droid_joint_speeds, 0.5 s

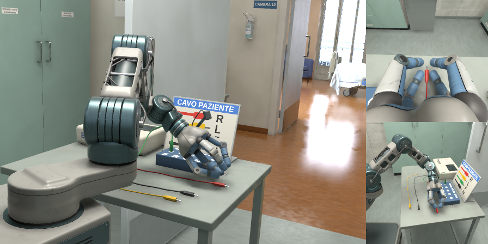R joints 10 -44 50 97 67 36 -154, 621 -79 858, 15 -80 -58, -77 27 -57, 28, tips 0 -24 157, 23 0 157, 0 23 157, -23 0 157. Torso joints 540. Camera -436 -691 1270, 79 57 -22, 59 -81 5

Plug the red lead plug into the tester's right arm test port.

[0.00, 0.01, 0.05, -0.03, -0.02, -0.01, 0.04, 0.82, 0.000, 0.000, 0.000, 0.000, 0.000, 0.000, 0.000, 0.000, 0.000, 0.000, 0.000, 0.000, 0.000]
